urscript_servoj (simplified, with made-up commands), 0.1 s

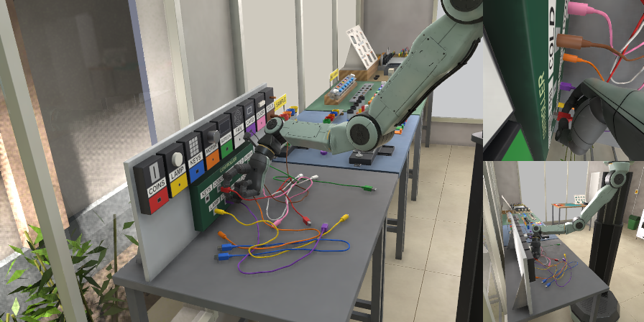R joints 65 31 55 50 -86 95, 531 -461 963, 95 32 -6, -9 7 -99, 1, tips 21 42 129, 24 69 132, 8 54 76, -14 52 67. Torso joints 781. Base. Camera 825 767 1550, -26 -89 -36, -95 31 -8
servoj([1.1425, 0.5325, 0.9619, 0.8667, -1.4998, 1.6615])
rq_move(253)
set_thumb([0.021, 0.042, 0.129])
set_index([0.024, 0.069, 0.132])
set_middle([0.008, 0.054, 0.076])
set_ring([-0.014, 0.052, 0.067])
set_torso([0.781])
set_base([0.000, 0.000, 0.0000])

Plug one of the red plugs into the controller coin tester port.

servoj([1.1421, 0.5434, 0.9425, 0.8672, -1.4929, 1.6557])
rq_move(255)
set_thumb([0.025, 0.064, 0.117])
set_index([0.029, 0.047, 0.118])
set_ring([-0.014, 0.051, 0.068])
set_base([0.000, 0.000, -0.0001])
